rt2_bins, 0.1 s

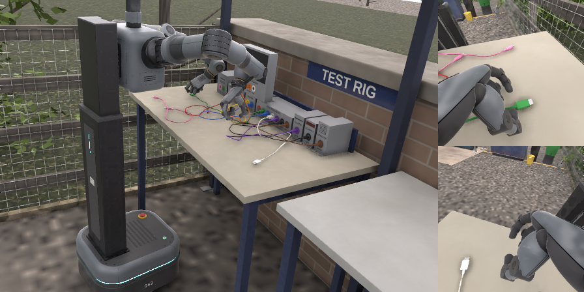R 280 -437 990, 4 -47 -88, -97 19 -15, 18, tips 17 23 108, 26 71 109, 6 44 75, -13 40 67. L 575 277 868, 11 45 -88, 99 -2 12, 20, tips 17 -21 108, 26 -71 109, 6 -44 75, -13 -40 66. Base. Camera -771 -1588 1568, 59 70 -41, 78 -62 7

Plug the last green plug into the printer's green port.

0 128 128 128 128 128 128 206 128 128 128 128 128 128 128 128 128 128 128 128 128 127 128 128 128 130 201 128 128 128 128 128 128 128 128 128 128 128 128 128 128 128
